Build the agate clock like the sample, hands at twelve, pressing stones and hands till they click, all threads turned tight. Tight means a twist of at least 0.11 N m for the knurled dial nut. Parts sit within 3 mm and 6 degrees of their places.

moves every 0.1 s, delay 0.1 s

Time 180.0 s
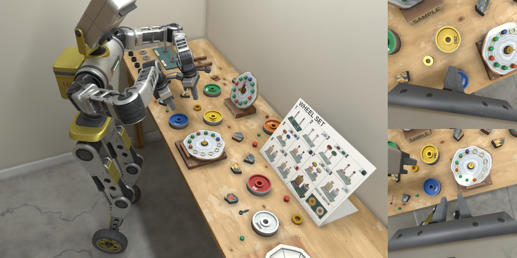C541 R483717537534593516537503407025e455655456 L509733578523597494475501403000e480686648

R488529543502483498500 L504490555500492497500
R488529543501483498500 L503490552500493497500
R488529543501484498500e523515539 L503491548499494498500
R488529544501484498500e520515541 L502493539500495499500
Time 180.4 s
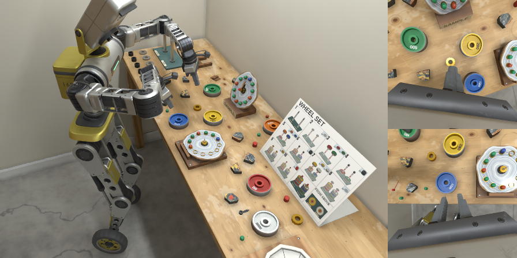C541 R478729556532591526558502419025e467661470 L511729601528596496485500401000e467684667

R488529544501484497500 L502495527500496499500
R488528543502483497500 L502497513
R488528542502483498500
R489529539501485498500
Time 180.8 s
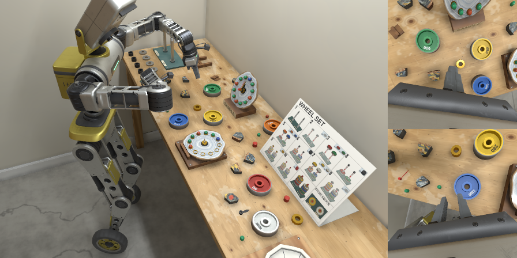C541 R473741575528590535576501435025e475669488 L511727611529596497489500401000e458683674

R490529534501488498500e504521534
R493526522501492499500e502516522
R497520510501496500500
R499510503500498500500
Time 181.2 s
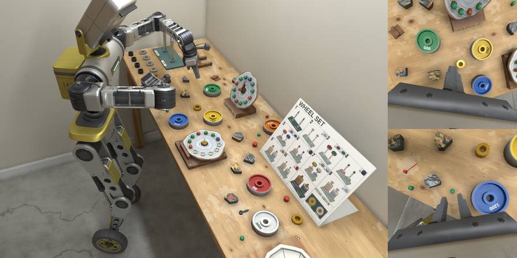C541 R469753587524589539585500448025e477678501 L511727611529596497489500401000e458683674

R500504500
hold
hold
R503506503
R506514508
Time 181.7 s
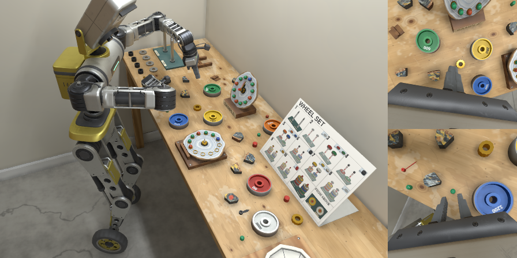C541 R469755588524589539586500449025e477680502 L511727611529596497489500401000e458683674

R507519510
R506520509
R505517507
R503513506
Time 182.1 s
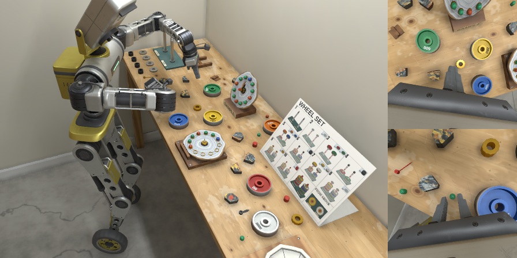C541 R472762591523589539586500449025e477685505 L511727611529596497489500401000e458683674

R502507504
hold
R500500500
R500500500500500500475
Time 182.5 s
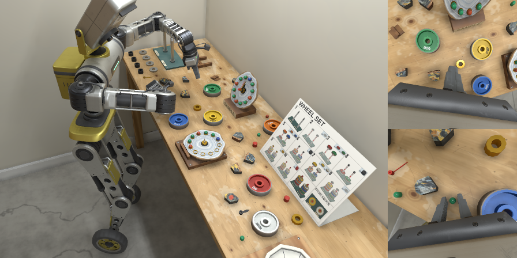C541 R473765593524589539586500449025e477688507 L511727611529596497489500401000e458683674

hold
hold
hold
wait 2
R497489495 L493504506499504499525
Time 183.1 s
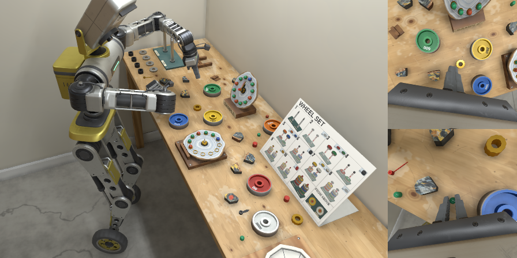C541 R473765593524589539586500449014e477688507 L511727611529596497489500401000e458683674

R495479488e502483488 L486508513498508498500
R500475477500503500500e502477477 L479511519498512497500
R507477467500505500500 L474513522497515496500
R515483459500507500500 L471515523497517496500
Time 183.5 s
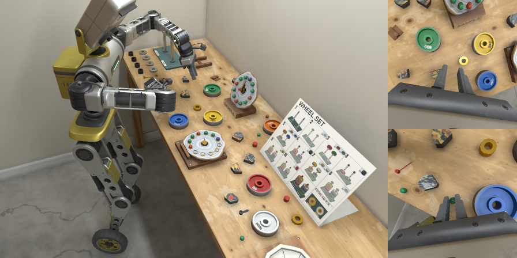C541 R472758588524589539585500447014e477682502 L506730615531595492479498402025e449683680

R521489454500508500500 L470515523497518496500
R524492452500509500500e490486454 L470515521496518496500
R524493452500509500500e487484457 L469515518496518496500
R524492453500509500500 L467515514497518496500
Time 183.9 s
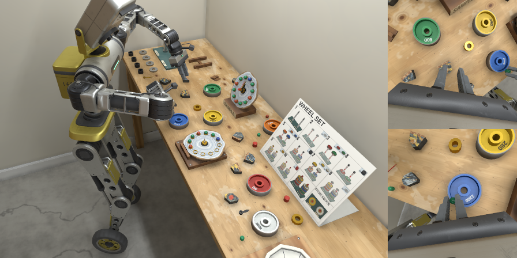C541 R480753569529589537579500438014e475676483 L494736625533592478455496411025e425678687

R524492452499509500500 L466515510497518496500e455486499
R524493452500509500500 L465515507496517496500e460487495
R524493452500509500500 L465515504496518496500e465488494
R524492452500509500500 L463515500497518496500e470488493
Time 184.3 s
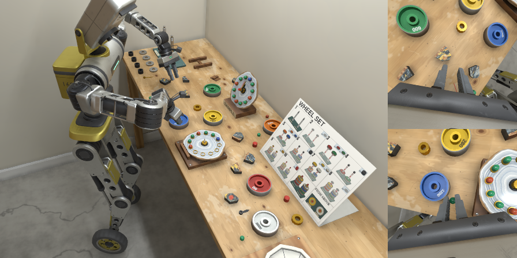C541 R489750551533589533571500429014e466671465 L481742630532589467436495424025e405672687

R524492452499509500500 L462515496497518496500e473490493
R524492452499509500500 L461515493497518496500
R524493452500509500500 L460515491497518496500
R523495454500508500500 L461514490497518496500
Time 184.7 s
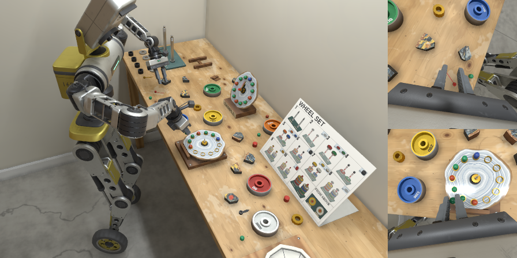C541 R500746528537589528560500420014e455667451 L464749629527584453416496445025e393668684

R520498459500508500500e482498485 L464513491497516496500
R514506472499506500500 L473510494497513497500
R508512485499503500500 L481507496498509498500
R503510494 L491504498
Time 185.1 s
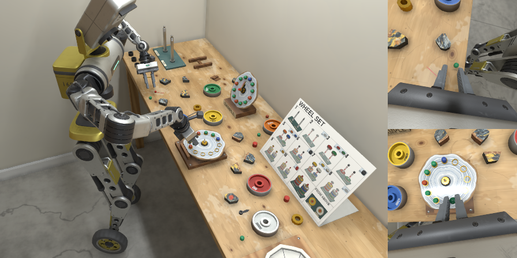C541 R508745511540589524550500414014e448667445 L449755625520581444406499465025e387666682

R501503498 L497501499
hold
L500500500
hold
hold
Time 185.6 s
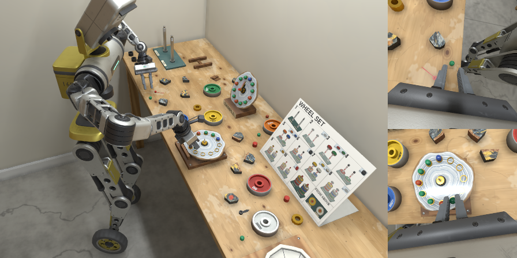C541 R509748509540589523550500413014e448668444 L446756625519580443405500469025e386666681

L501500500500505500500e501504502
L502500500500510500500e506508504
L503500501500514500500
L504500501500515500500
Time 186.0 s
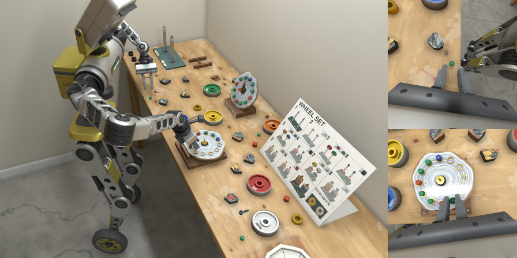C541 R509748509540589523550500413014e448668444 L447756625513580442402500478025e388667682

L503500500500513500500
L502500500500509500500
hold
L500500501500502500500
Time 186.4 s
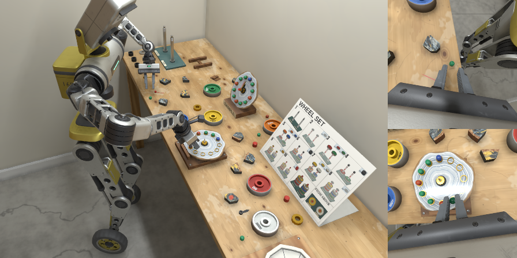C541 R509748509540589523550500413014e448668444 L448755625503580440400500494025e393670685

hold
hold
R500509500 L500507495
R500517501 L501513489
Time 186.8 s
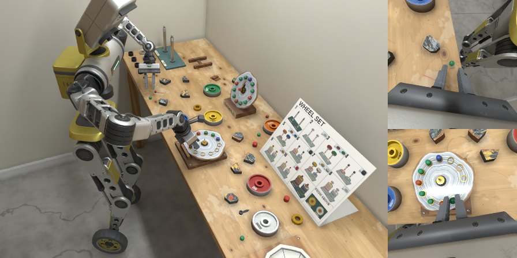C541 R509748509540589523550500413014e448668444 L448756625503580440400500495025e394670685

R501518501 L501517486
R501513500 L501518487
R500507500 L501515489
R500503500500500500510 L500511491
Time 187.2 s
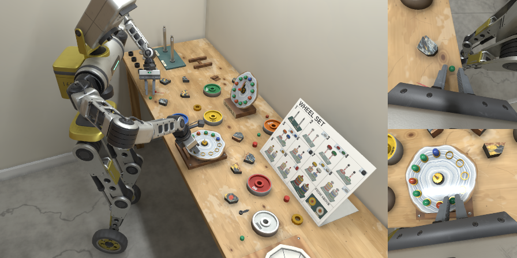C541 R509754510540589523550500413014e450672445 L448763620503580440400500496025e402673687

R500502500500500500507 L500507495
R500500500 L500503498500499500475
R500492500 L500500500
R500487500e495500496 L500499500500500500500
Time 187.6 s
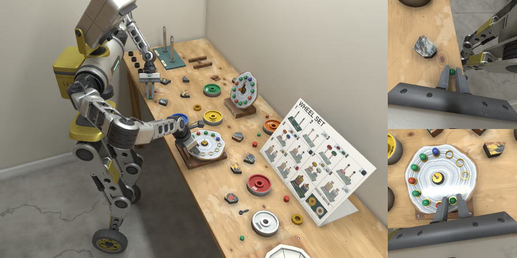C541 R509755510540589523550500413021e450672445 L448765618503580440400500495014e407674688

R501489501e497502498
R502496501500500501479e500502500
R503499501
R501502501
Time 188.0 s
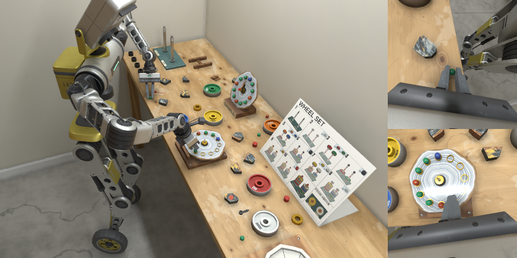C541 R510751510540589523550500413000e448672444 L448765618503580440400500495014e406674688

R500505500
R500507500
R500509500
R500511500
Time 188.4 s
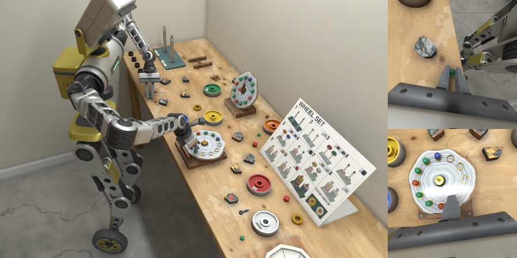C541 R510752510540589523550500413000e449673445 L448765618503580440400500495014e406674688

R500512499
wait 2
R500511500
hold
R500511500500500501500 L502500499
hold
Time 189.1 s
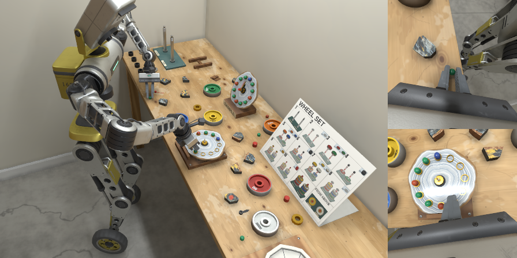C541 R510752510541588523550500413000e449674445 L448765618503580440400500495014e406674688

hold
hold
R500499500 L502487500
R499488498500501501500 L504475497500499500500
R497475493500505502500 L514473485500496500500
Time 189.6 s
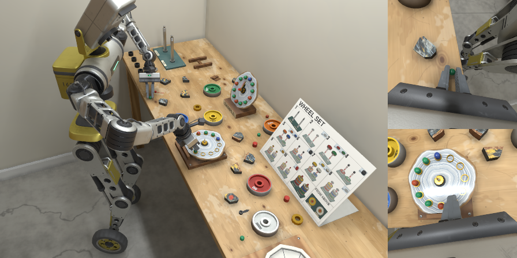C541 R510752510540589523550500413000e449673444 L449763618503580440400500495014e405674687

R494469486499510503500e487482492 L525480471500493500500
R493473482499514504500 L534488463500492500500
R492480479499516505500 L537492459500490500500
R490483477499517505500 L538494457500489500500
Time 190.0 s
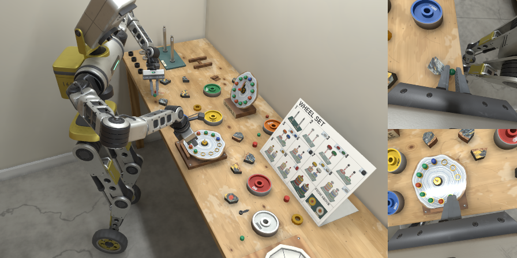C541 R508741505540590517538501408000e444668442 L458755607507580441401500487014e413676688

R490484477499517505500 L538494457500489500500
R490485477499517505500 L538494458500489500500
R490484477499516505500 L538494459500489500500e560516477
R490484479499515505500 L538494459499489500500e557512472
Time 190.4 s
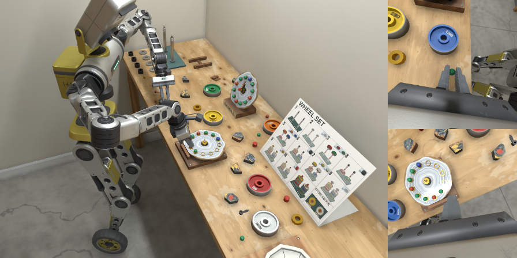C541 R503734495536593507514502401000e438665438 L474752589516581443404500473014e439686684

R491486481499514504500 L538495459499489500500
R493490486499511503500e494493499 L538495459500489500500
R495493490499508503500e497494500 L537495458500489500500
R498497495 L537494458500489499500
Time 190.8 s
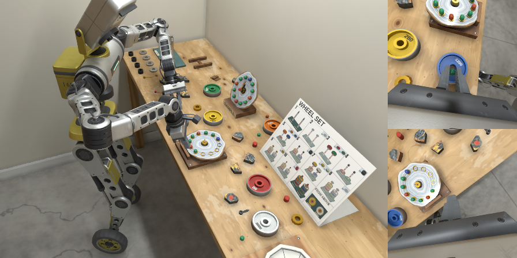C541 R499728487531595499494501400000e433663437 L490750571524580446409499458014e462691670

L537494459500490499500
R500500500 L537494459500490500500
L537495459500490500500e527502454
L537495459500489500500e523501454
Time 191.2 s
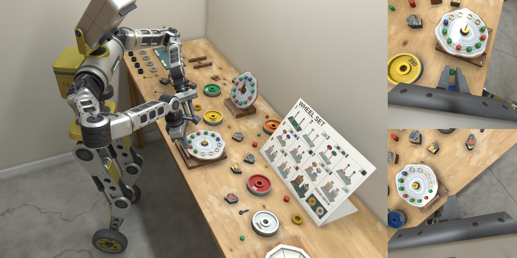C541 R499727486529596497490500400000e433663437 L506747553532581450416500445014e477695651

L537494459500489499500e519500452
L537494459500490499500e515500452
L537495460500490499500e512498449
L536497462500490500500
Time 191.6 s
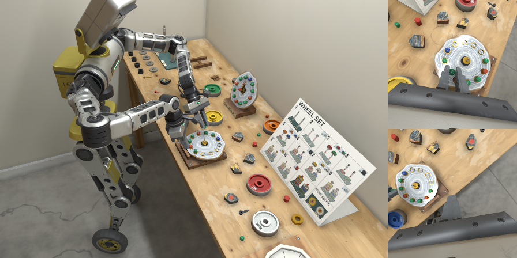C541 R499727486529596497491500400000e433663437 L521745535540580456426500433014e485695630

L533500465499491500500
L523507476499494500500
L513514487500497499500
L505511496
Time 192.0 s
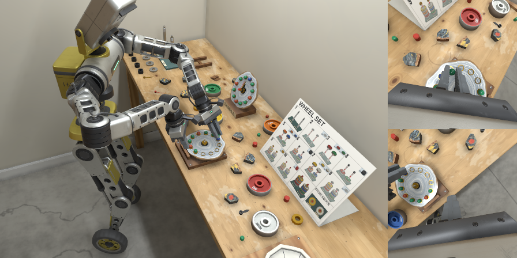C541 R499727486529596497491500400000e433663437 L534745520545580461435499424014e487695610

L502505500500500500500
L500501501
hold
hold
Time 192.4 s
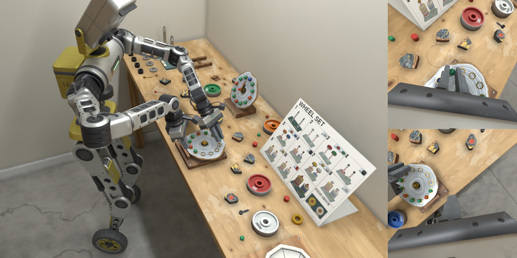C541 R499727486529596497491500400000e433663437 L535748519545580461435500424014e487696608

hold
hold
L499500501
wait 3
L501508499
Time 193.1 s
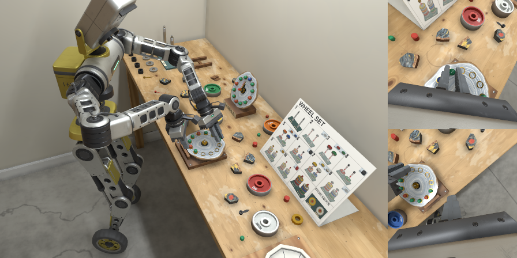C541 R499727486529596497491500400000e433663437 L535748520545580461435500424014e487696609

L502516499
L501517500
L500513500
L500507500
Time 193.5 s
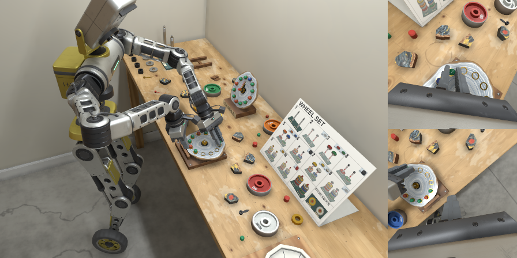C541 R499727486529596497491500400000e433663437 L536753519545580461435500424014e486699608

L500503500500500500510
L500500500500500500507
hold
hold
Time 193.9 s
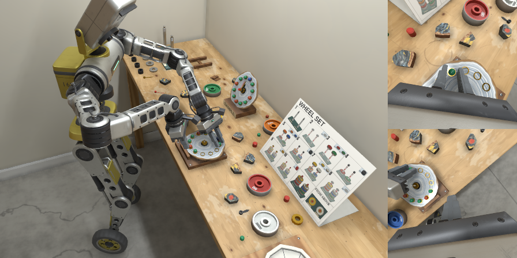C541 R499727486529596497491500400000e433663437 L536755519545580461435500424021e486700607

L500499500
L500493500
L501488500
L502490500
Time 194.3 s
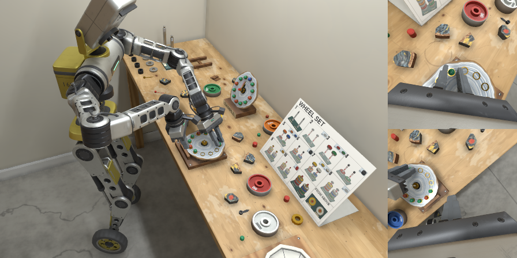C541 R499727486529596497491500400000e433663437 L536753519545580461435500424021e486699608

L501496499500500500479
L501499499
L501501499
L500504500
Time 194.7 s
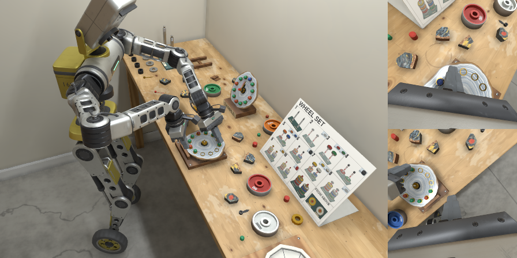C541 R499727486529596497491500400000e433663437 L536751519545580461435500424000e486698607

L499508500
L500509500
L500511500
L500512501
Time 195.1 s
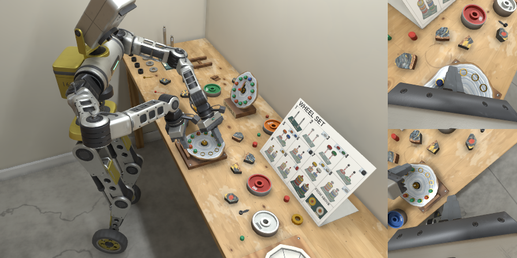C541 R498727486530595497491500400000e433663437 L536752519546579461435500424000e486699607

L499511501
hold
hold
hold
L499499501
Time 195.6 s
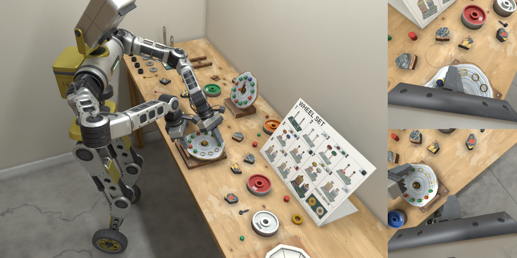C541 R498727486530595497491500400000e433663437 L536752519547579461435500424000e486699607

L499487504501499502500
L496478517501496503500
L491477533502494504500
L488485546502492504500
